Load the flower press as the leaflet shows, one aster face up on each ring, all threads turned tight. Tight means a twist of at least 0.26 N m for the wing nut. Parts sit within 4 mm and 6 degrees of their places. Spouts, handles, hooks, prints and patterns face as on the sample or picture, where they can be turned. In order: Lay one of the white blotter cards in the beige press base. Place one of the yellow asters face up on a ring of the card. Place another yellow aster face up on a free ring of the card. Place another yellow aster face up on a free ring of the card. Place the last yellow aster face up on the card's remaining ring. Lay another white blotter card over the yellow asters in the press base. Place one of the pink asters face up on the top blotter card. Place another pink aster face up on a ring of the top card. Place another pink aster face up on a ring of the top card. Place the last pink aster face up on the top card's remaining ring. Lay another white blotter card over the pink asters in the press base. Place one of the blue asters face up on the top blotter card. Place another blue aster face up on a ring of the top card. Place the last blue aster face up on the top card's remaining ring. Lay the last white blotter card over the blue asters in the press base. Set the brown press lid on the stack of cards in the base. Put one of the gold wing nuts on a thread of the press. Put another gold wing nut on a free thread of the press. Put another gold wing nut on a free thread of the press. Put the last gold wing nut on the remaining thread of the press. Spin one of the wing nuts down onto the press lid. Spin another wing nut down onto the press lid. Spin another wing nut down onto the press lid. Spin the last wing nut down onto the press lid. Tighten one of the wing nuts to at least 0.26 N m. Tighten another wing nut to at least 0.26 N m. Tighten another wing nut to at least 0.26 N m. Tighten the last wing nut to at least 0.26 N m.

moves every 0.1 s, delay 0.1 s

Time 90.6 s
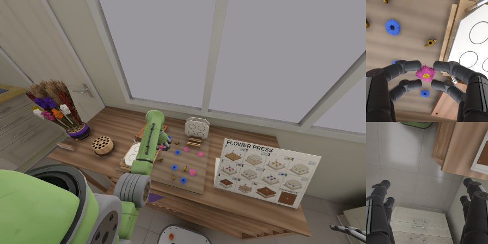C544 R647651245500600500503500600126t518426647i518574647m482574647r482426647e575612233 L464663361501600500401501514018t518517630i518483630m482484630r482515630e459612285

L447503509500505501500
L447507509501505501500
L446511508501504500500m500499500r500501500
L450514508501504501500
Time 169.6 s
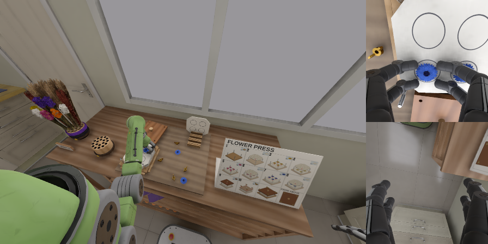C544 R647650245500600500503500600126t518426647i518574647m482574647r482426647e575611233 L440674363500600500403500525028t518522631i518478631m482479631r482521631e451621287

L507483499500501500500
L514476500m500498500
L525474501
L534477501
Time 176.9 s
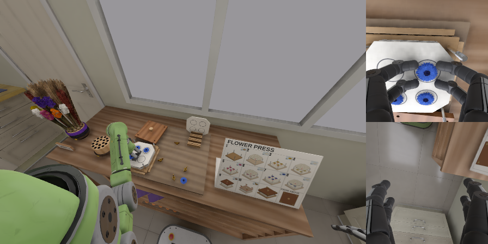C544 R647650245500600500503500600126t518426647i518574647m482574647r482426647e575611233 L420674351500600500403500525027t518521631i518478631m482479631r482522631e447622279

hold
hold
L501497499
L503493498500501500500t500502500i500498500m500498500r500502500
L509488497500503500500
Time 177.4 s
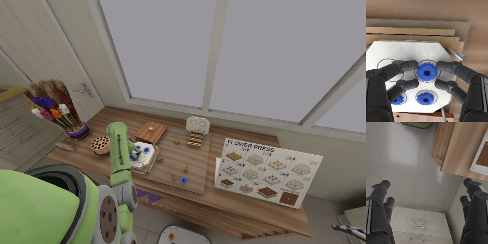C544 R647650245500600500503500600126t518426647i518574647m482574647r482426647e575611233 L420674351500600500403500525027t518521631i518478631m482478631r482522631e447622279

L517485496500504500500
L527483493500507500500
L535481492500509500500
L541482492500510500500
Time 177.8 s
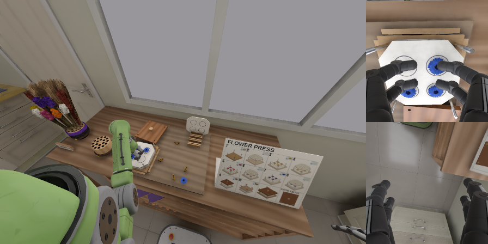C544 R647650245500600500503500600126t518426647i518574647m482574647r482426647e575611233 L427668349500600500405500531031t518523631i518476631m482477631r482523631e449620277

L545484493500511499500
L549488493500511499500
L552493493499511499500
L555497492499511499500
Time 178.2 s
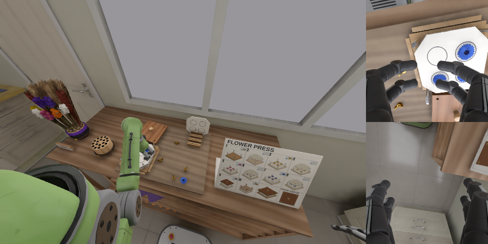C544 R647650245500600500503500600126t518426647i518574647m482574647r482426647e575611234 L445662347499600501411499545031t518523631i518476631m482476631r482523631e454617272

L555499491500511499500
L546500488500509499500
L535501484500507499500
L528501482500506499500
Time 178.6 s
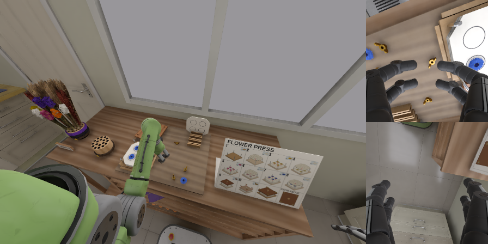C544 R647650245500600500503500600126t518426647i518574647m482574647r482426647e575611233 L467661343499600501418499558031t518523631i518476631m482476631r482523631e458616268

L528502481500506499500
L535507477499507499500
L541513474499509499500
L542520471499510499500
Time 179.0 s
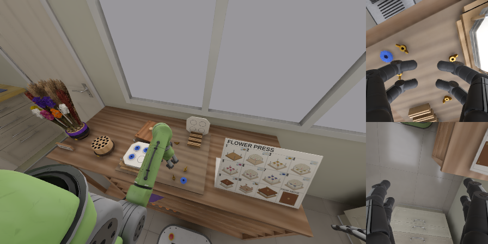C544 R647650245500600500503500600126t518426647i518574647m482574647r482426647e575611234 L480663335499600501424499565031t518523631i518476631m482476631r482523631e458616263

L539525471500511499500
L533526474500510499500
L527524478500508499500
L517517483500506499500
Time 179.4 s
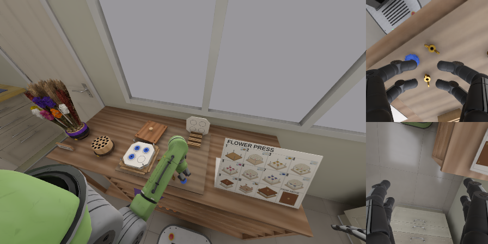C544 R647650245500600500503500600126t518426647i518574647m482574647r482426647e575611234 L496672324499600500434499575031t518523631i518476631m482476631r482523631e458620258

L508511486
L502505492
hold
L499499500500501500500
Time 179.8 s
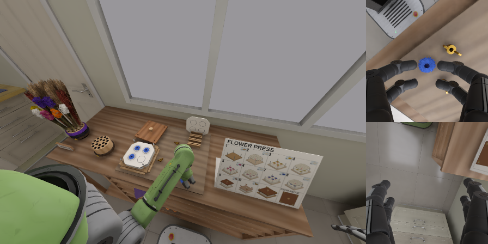C544 R647650245500600500503500600126t518426647i518574647m482574647r482426647e575611234 L501677318500600500438499579031t518523631i518476631m482476631r482523631e457622256

L499499500
hold
hold
L499502499
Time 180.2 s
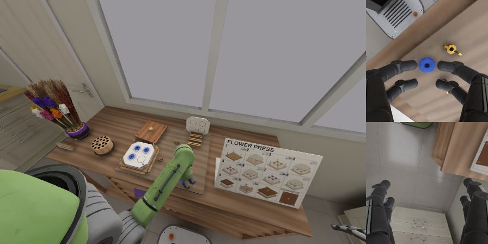C544 R647650245500600500503500600126t518426647i518574647m482574647r482426647e575611234 L501677318500600500439499579031t518523631i518476631m482476631r482523631e457622256

L499505500500500499500
L499509500
L499511500
L499512500
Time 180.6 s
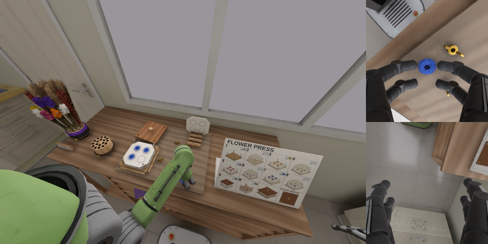C544 R647650245500600500503500600126t518426647i518574647m482574647r482426647e575611234 L502680319500600500439500579031t518523631i518476631m482476631r482523631e457623256

L499512500
L499510499
L499506499
hold
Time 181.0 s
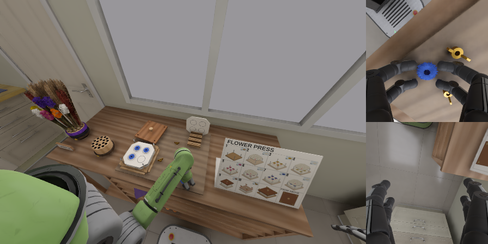C544 R647650245500600500503500600126t518426647i518574647m482574647r482426647e575611234 L502684319500600500439500579031t518523631i518476631m482476631r482523631e457625256

hold
hold
L499500500499500500500t500494500i500506500m500506500r500495500
hold
Lt500499499i500501499m500501499r500499499
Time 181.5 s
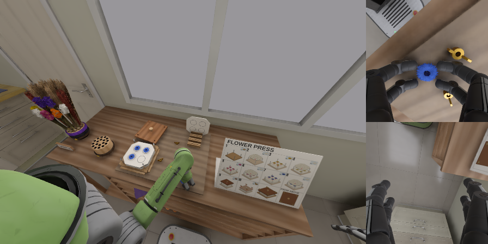C544 R647650245500600500503500600126t518426647i518574647m482574647r482426647e575611234 L502685319500600499439501579026t518521631i518479631m482479631r482522631e457625256

L499499499t500500499i500502499m500502499r500498499
Lt500500499i500501499m500501499
hold
Lt500501500i500500501m500500501r500500501
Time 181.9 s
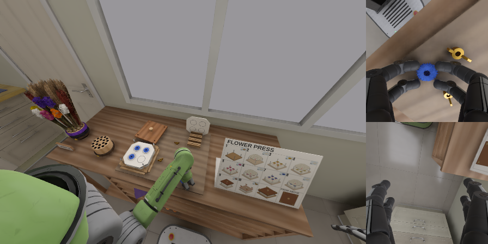C544 R647650245500600500503500600126t518426647i518574647m482574647r482426647e575611234 L502685319500600499439501579022t518519630i518481630m482481630r482519630e457625256

Lt500499500i500502499m500502499r500498499
L499499500
L499497500i500502499m500502499r500498499
L497493502500498500500
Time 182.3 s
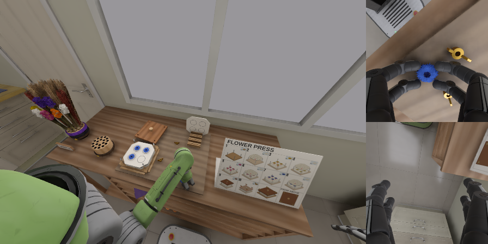C544 R647650245500600500503500600126t518426647i518574647m482574647r482426647e575611234 L502685319500600499439501579020t518518630i518483630m482483630r482518629e457625256

L494488507500497500500i500501500m500501500
L488482512500495499500r500499500
L480475516500492500500m500501500
L472469519500489500500t500499500i500501500m500502500
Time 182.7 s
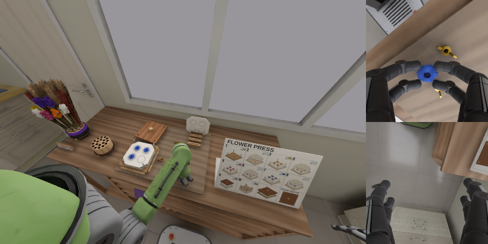C544 R647650245500600500503500600126t518426647i518574647m482574647r482426647e575611234 L498679322501600499435501576019t518518630i518483630m482483630r482517630e457623257

L466465522500487500500
L462467525500487500500r500498500
L459472529500487501500i500501500
L461481529500489501500m500501500r500499500
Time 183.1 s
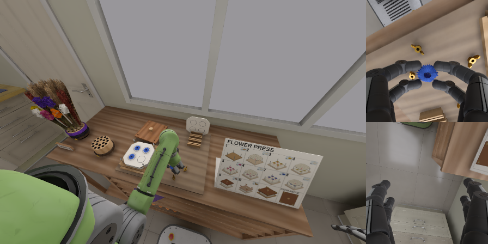C544 R647650245500600500503500600126t518426647i518574647m482574647r482426647e575611234 L485665332501600499422501563018t518518630i518484630m482484630r482517630e458617260

L467490523500491501500
L472497517500493501500
L473498515501494501500
L468500513501493500500i500500501
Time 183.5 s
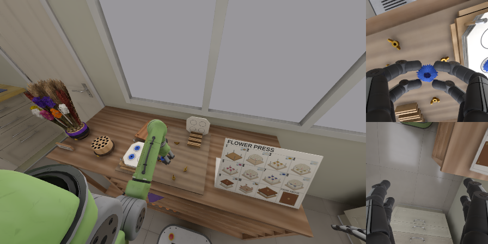C544 R647650245500600500503500600126t518426647i518574647m482574647r482426647e575611233 L473662341501600499415501553018t518518630i518484630m482484630r482517630e458614267

L457502511501491500500m500500499
L448505509500489501500
L445507508500487501500
L450509506500488501500m500500501r500501500
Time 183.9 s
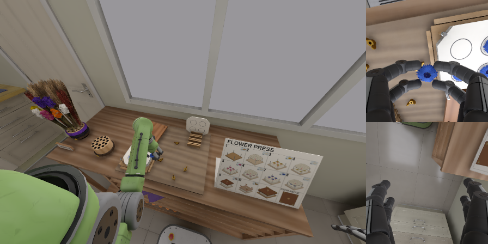C544 R647650245500600500503500600126t518426647i518574647m482574647r482426647e575611234 L453663346501600499409501540018t518518630i518483631m482483630r482517630e456615271

L456509505501489501500
L467508501501492501500
L480506496500494500500m500501499r500499500
L491502493m500501499
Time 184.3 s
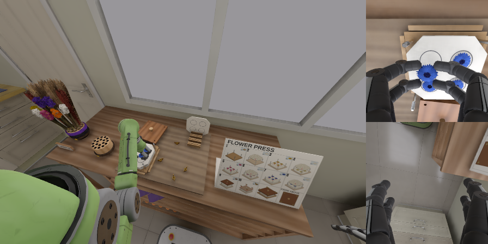C544 R647650245500600500503500600126t518426647i518574647m482574647r482426647e575611233 L437667348501600499404501527018t518518630i518483631m482483631r482518630e452617274

hold
L499500498501500501500
hold
hold
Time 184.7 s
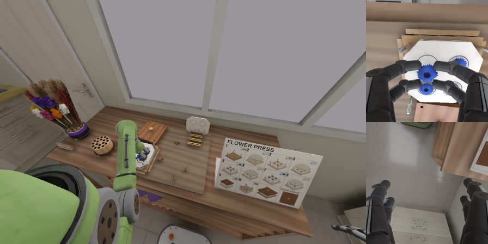C544 R647650245500600500503500600126t518426647i518574647m482574647r482426647e575611234 L436667347501600500403501525018t518518630i518483631m482483630r482517630e452617273

hold
L500502499
L500505499
L500508499
L500511499
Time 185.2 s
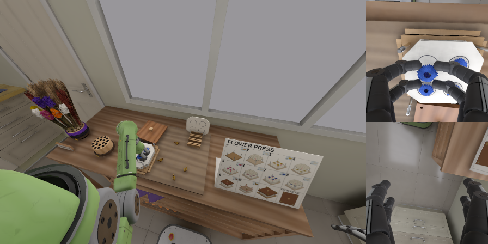C544 R647650245500600500503500600126t518426647i518574647m482574647r482426647e575611234 L436668347500600500403500525018t518518630i518483631m482483630r482517630e452618272

L499512499
L499511499
L499507499
L500505499
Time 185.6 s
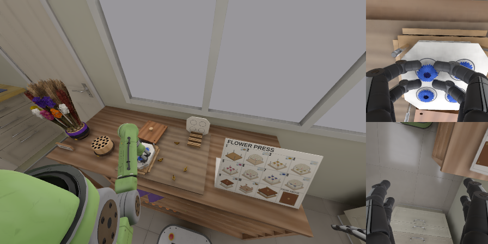C544 R647650245500600500503500600126t518426647i518574647m482574647r482426647e575611233 L436673347500600500403501525018t518518630i518483631m482483630r482517630e452620272

Lt500501500i500499499m500499500r500501500
Lt500503500i500497499m500497500r500503500
Lt500504501i500495500m500495501r500504501
Lm500496500r500504500
